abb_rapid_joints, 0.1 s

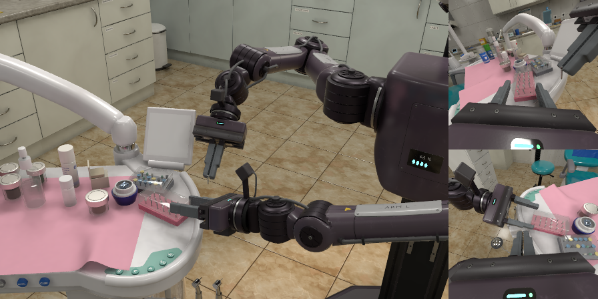R joints 92 145 -77 140 -49 21 80, 330 -430 74, 75 18 -63, 29 -95 7, 2. L joints 89 -19 -111 65 9 4 78, 414 -436 40, 3 -98 -19, -95 4 -32, 54. Torso joints 551. Camera 1020 26 611, -74 -45 -50, -52 85 0
T_ROB_R: MoveAbsJ [92.4,144.9,-76.7,140.4,-49.2,21.2,80.4], vmax, fine, tool0;
T_ROB_R: g_MoveTo 2.3;
T_ROB_L: MoveAbsJ [88.8,-19.2,-111.4,65.2,9.0,3.9,78.1], vmax, fine, tool0;
T_ROB_L: g_MoveTo 53.7;
Set_torso [551.2];

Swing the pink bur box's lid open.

T_ROB_R: g_MoveTo 3.1;
T_ROB_L: MoveAbsJ [88.4,-18.9,-110.3,65.4,7.9,3.7,79.7], vmax, fine, tool0;
T_ROB_L: g_MoveTo 48.8;
